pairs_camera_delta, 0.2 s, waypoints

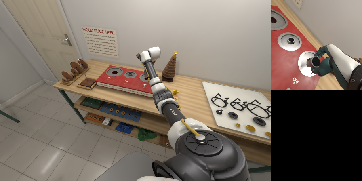R 97 -173 812, -4 72 70, 0 -70 72, 37, tips 15 20 124, 24 73 125, 6 72 125, -10 43 56, -22 42 51. Base. Head -36 41. Camera 611, 3 -71 -70

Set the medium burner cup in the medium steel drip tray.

position x=+5 y=-7 z=+6 rotation rx=+0.3 ry=-0.1 rz=-0.2 grip=-15 thumb thumb_x=+1 thumb_y=+14 thumb_z=-3 index index_x=-1 index_y=-7 index_z=-1 middle middle_x=+0 middle_y=-8 middle_z=-2 ring ring_x=+0 ring_y=-1 ring_z=+0 little little_x=+1 little_y=+0 little_z=+1 | base forward=+0 left=+0 turn_left=+0.0
